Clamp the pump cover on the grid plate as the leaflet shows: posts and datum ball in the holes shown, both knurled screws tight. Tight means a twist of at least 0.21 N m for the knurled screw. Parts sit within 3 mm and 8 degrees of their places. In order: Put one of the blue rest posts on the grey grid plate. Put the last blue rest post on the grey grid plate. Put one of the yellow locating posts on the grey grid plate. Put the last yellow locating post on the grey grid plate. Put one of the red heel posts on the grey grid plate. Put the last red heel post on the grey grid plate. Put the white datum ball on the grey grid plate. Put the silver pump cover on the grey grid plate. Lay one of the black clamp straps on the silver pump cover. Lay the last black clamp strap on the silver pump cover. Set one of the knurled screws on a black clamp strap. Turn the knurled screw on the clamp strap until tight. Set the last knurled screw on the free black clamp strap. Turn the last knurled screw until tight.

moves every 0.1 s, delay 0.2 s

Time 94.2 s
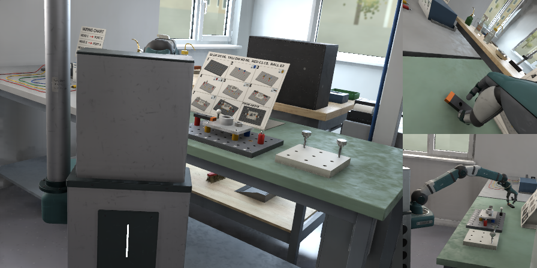C517 R472599695492600501517500599018t515523624i515568625m506543573e469535578

hold
R500500500
R500505501
R500509501t500506500i500496500
R500511501
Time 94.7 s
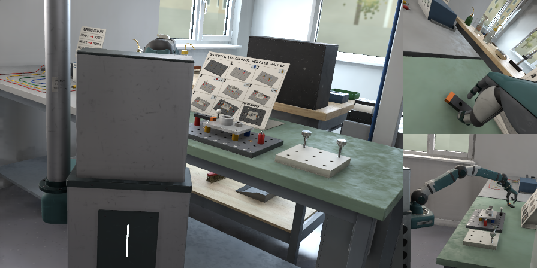C517 R472600695492600502517500599021t515522624i515572625m506544574e469535578

R500510500i500496500
R500507500t500505500i500496500
R500504500t500504500i500496500
Rt500504500i500496500
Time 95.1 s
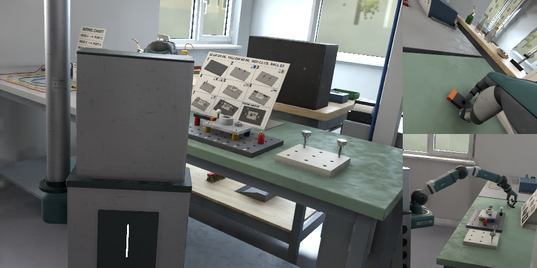C517 R472604695492600502517500599013t515528624i515568625m506544574e469537578

R500501500t500500499i500499500
Rt501505499i501495499m500500499
Rt501510497i501491497m500500497
Rt501514496i502487496
R500500500500498499500m500500497
R499500501499490493500m500500497
R497500501498482487500m500500497
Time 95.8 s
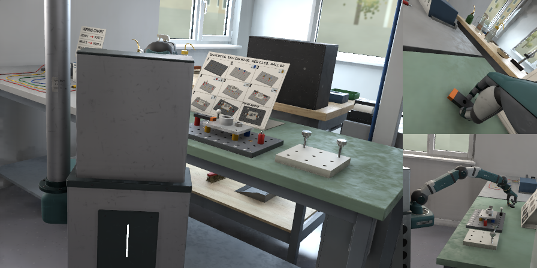C517 R472604695492600502517500599009t515530624i515564625m506544572e469537579

R496500500499477484500m500500497
R496500499500476483500m500500497
R496500499502476482500
R497500499503479484500m500500497
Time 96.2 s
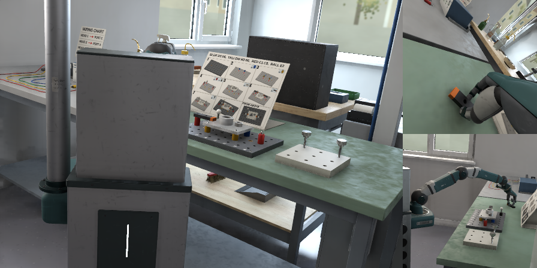C517 R472605696507600500496500600009t515531624i516565625m507544568e468538579

R499498499501492493500
R501495500499505504500m500500497
R502489501498513510500
R503483500498515511500
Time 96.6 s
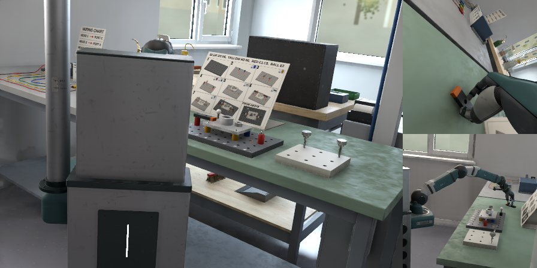C517 R471604695524597507472500596009t515531624i516565625m507544565e467536578

R506473494499511507500
R510466487
R518464474500504500500
R526469463500505500500
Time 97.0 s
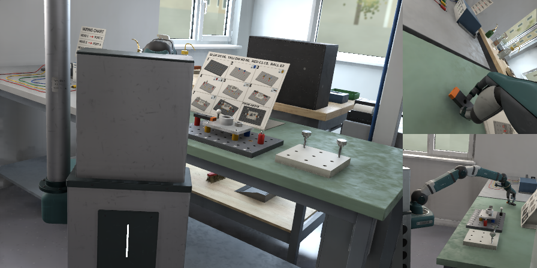C517 R472598695513599502487500599009t515531624i516565625m507544563e468536578

R532477456500506500500
R533483453500506500500
R535489452499507500500
R536492452499507500500
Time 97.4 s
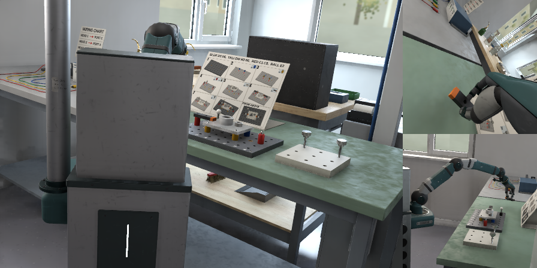C517 R484585679513599501495499600009t515531624i516565625m507544563e472517561

R536493452499508500500
R536494452499508500500
R536494451499508500500
R536494451499509500500
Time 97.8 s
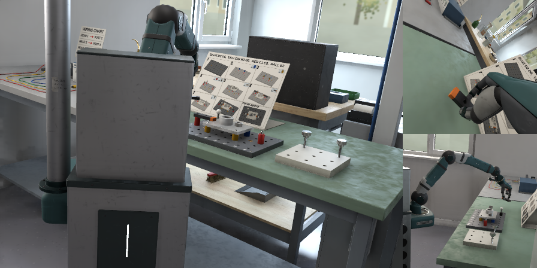C517 R496582663513599500504499600009t515531624i516565625m507544563e474508550

R537493451499510500500
R537494451499510500500
R537494451499510500500
R538494451499511500500
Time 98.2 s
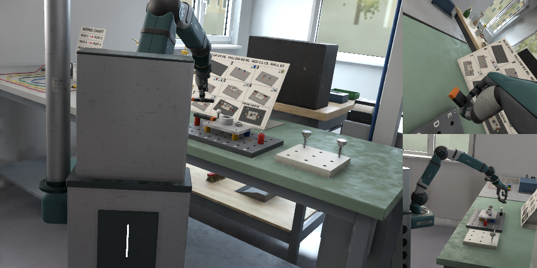C517 R510580644513599498517499599009t515531624i516565625m507544563e475501536

R538493451499511500500
R538494451499511500500
R538494450500512499500
R538495450500513499500
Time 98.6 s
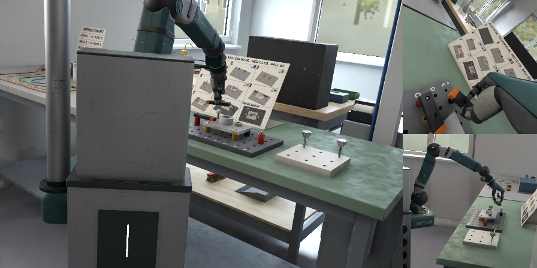C517 R527578622512599496533500594009t515531624i516565625m507544563e473497521

R538497450499513500500
R538501450499513500500
R537510452499513500500
R534517456499512500500
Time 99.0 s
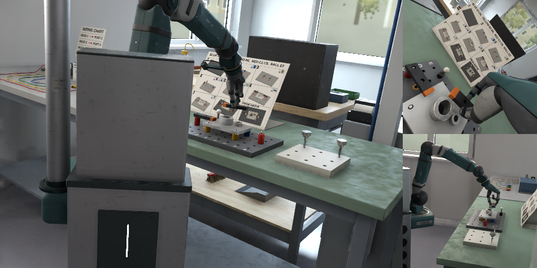C517 R541576603511599494549500587009t515531624i516565625m507544563e471496514

R524522469499508500500
R514522482500504499500
R507515492
hold
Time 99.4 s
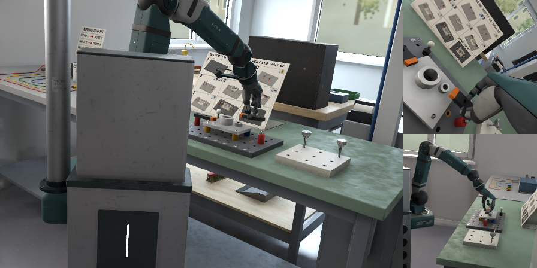C517 R551582590510599492561500580009t515531624i516565625m507544563e472496513

R502500498
R501499499500500500500
hold
hold
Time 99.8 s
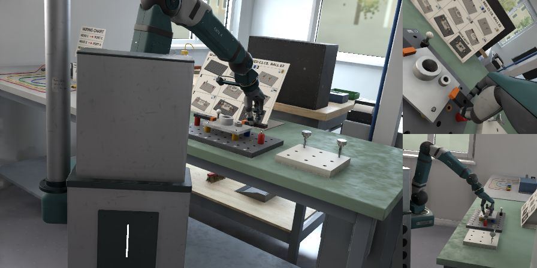C517 R553586588511599492562500579009t515531624i516565625m507544563e473496513

R499504500
R499507500500500499500
R499509500
R500507500
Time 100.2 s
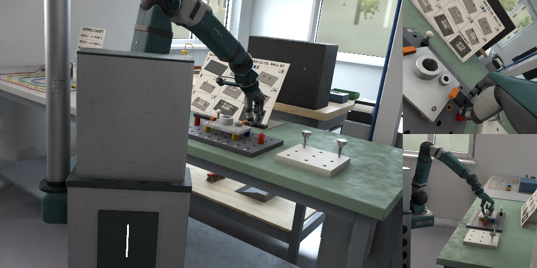C517 R553588588511599492562499579009t515531624i516565625m507544563e474496514

R500506500500500500500
R500504500
R499504500t502512497m500501499
R500505500
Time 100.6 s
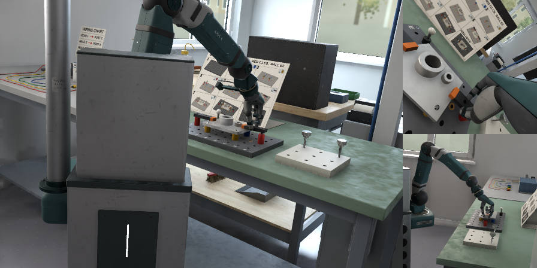C517 R553590588511599492561499579009t515531624i516565625m507544563e475496515

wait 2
R500501500
hold
Rt501509498i501491498
Rt500503499i500497499
R500500500t500499500i500501500
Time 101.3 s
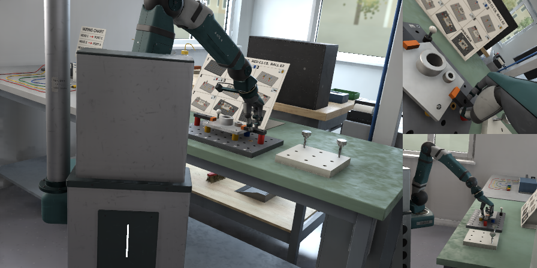C517 R553591588511599492561499579010t515530624i515565625m507545562e475496515

Rt500497500i500503500
R500498500t500495500i500505500
R500492499t500491500i500507500m500499505
R502486499t500493500i500505500m500498507
R505484498500501500500t500496500i500502500m500499509
R508487498500502500500
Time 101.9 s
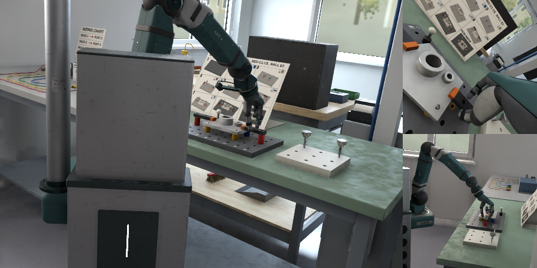C517 R553589588511599492561499579019t515523624i515571625m507544565e475496515

R506493498m500500505
R503498499
hold
hold
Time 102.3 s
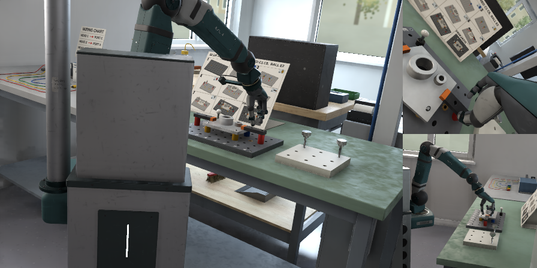C517 R555585587511599492563499578022t515521624i515572625m507543574e474496514

hold
Rt500497501i500505502m499500505
Rt500487502i501516502m499503521
Rt500475500i503525500m497524542
Rt500473499i502526498m497555545
Rt500478497i505517498m499554530
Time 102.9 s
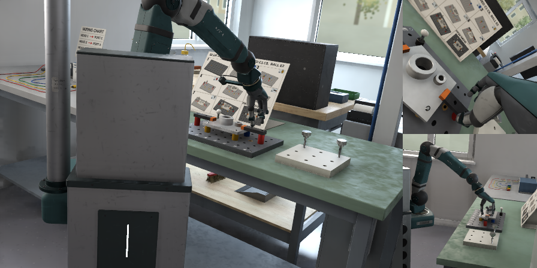C517 R556585587511599492563499578034t515514626i516582627m506543587e474496514

Ri504510498m501541510
Rm501519500
hold
R501499499t500505501i500495501m500494499
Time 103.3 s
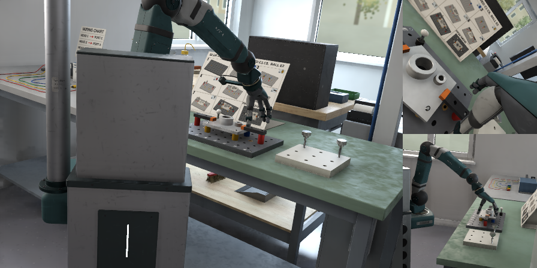C517 R556585587511599492563499578096t515488623i521605624m504603626e474496514

R510498497501503501500t500511501i500488501m500488500
R521496494501507502500t500515501i500486501m500488500
R535495490502511503500t500513500i500489500m500487500
R545493487503514503500t500512500i500489500m500488500
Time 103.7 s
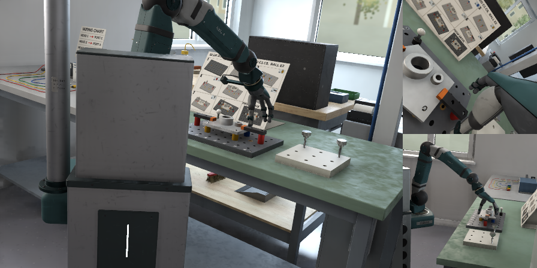C517 R558584586510599492565499576086t515495624i521597626m504596625e474496514

R551493484504515503500t500513500i500489500m500488500
R554493483504516502500t500514500i500489500m500488500
R554495483504515502500t500512500i500489500m500488500
R551497484504514502500t500501500i500497500m499500500
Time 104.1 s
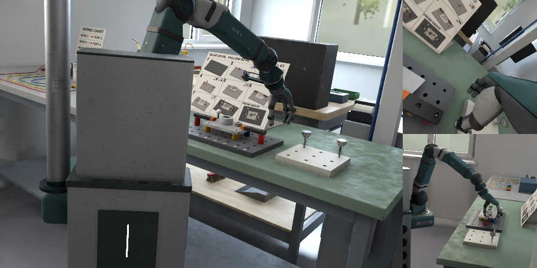C517 R576582582504600495579500562056t515511624i521583626m504582625e483498518

R540501487503511502500t500503500i500496500m500499500
R527504490502507501500t500502500i500495500m500497500
R513504494m500495500
R505502497t500501500i500498500m500499500
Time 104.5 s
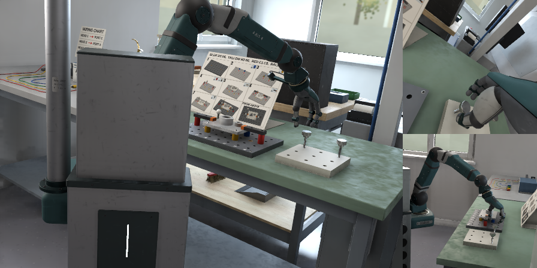C517 R594581578499600499588501547044t515518624i521576626m504577625e495502522

Rt500507499i500495499m500498500
Rt500502500i500500499
R500501499t500504499i500497499
R500505499t500499500i500502500
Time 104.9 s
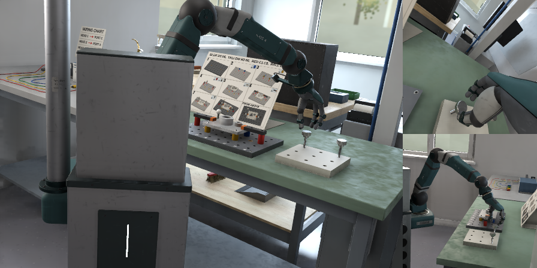C517 R596582577500600500589500546034t515522624i521570625m504573625e497503522

R499510500t500503500i500497501m500495500
R499512500
R500511500i500496500m500495500
R500508500t500503500i500494500m500495500
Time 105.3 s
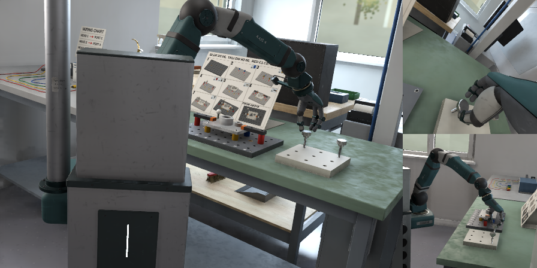C517 R596585577500600500589500546030t515524624i521569625m504569625e497504522

R500505500t500500501i500494500m500495500
Rt500499500i500499500m500499500
Rt500506499i500498499
Rt501514497i500495498m500499499
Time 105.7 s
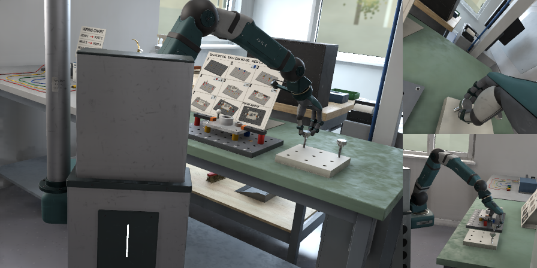C517 R596587577500600500589500546025t515524625i521564626m504564626e498504523

R500500500t502518495i499491497m500496498
R500497500t501515496
R500493500t501515496i499489497m500493498
R500484500
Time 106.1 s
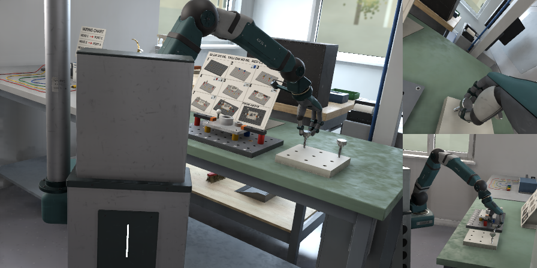C517 R596587577500600500589500546023t515528624i521565625m504565625e498504523

R499476500
R493470504m501494498
R484468509500497500500
R470472517500495500500
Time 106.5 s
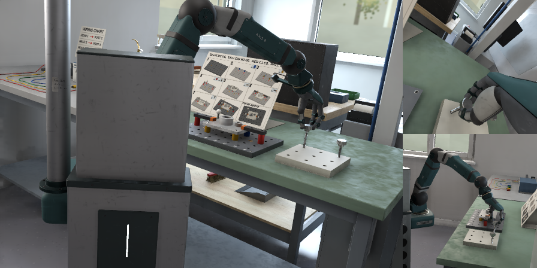C517 R596581577500600500589500546022t515527624i521565625m503564625e497503522

R460478522500493500500
R454484525500491500500
R453488527500490500500
R452491528500490501500
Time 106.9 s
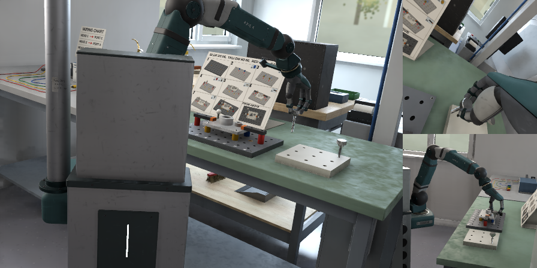C517 R583570583500600500585499553022t515527624i521565625m504564626e488500520

R451493528500490501500
R451495529500489501500
R450495529500489501500
R450495529500488501500
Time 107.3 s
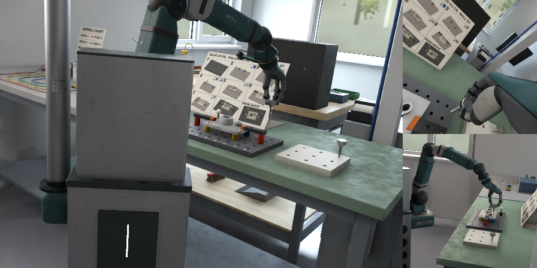C517 R561566594501600500575500566022t515527624i521565625m504564626e476497516

R450494529500488500500
R450495529500488500500
R450496530500488501500
R449498529500488501500
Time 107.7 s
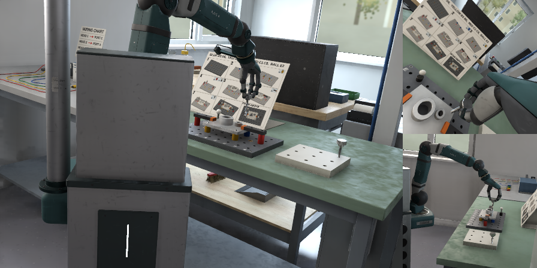C517 R542564604501600500563500577022t515527624i521565625m504564626e470496513

R449499529500487501500
R450504529500487500500
R454510527500489500500
R466515520501492501500
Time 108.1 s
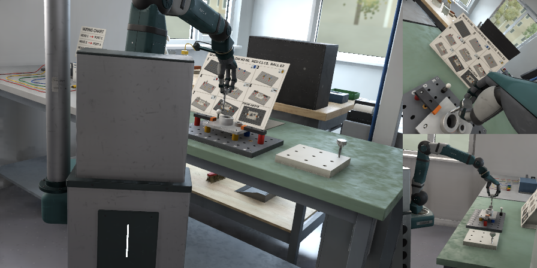C517 R524564613500600499551500586022t515527624i521565625m504564626e468495512

R479516512501496501500
R490511506500498500500
R495505503500499500500
hold
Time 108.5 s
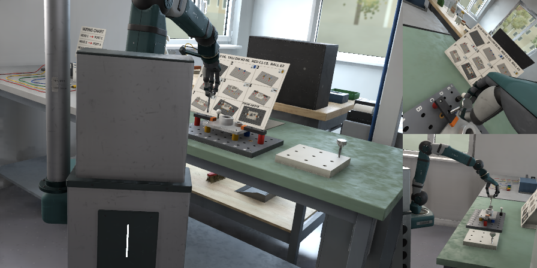C517 R513570619500600500542500591022t515527624i521565625m504564626e468496514

hold
hold
hold
R501502499
R501505499
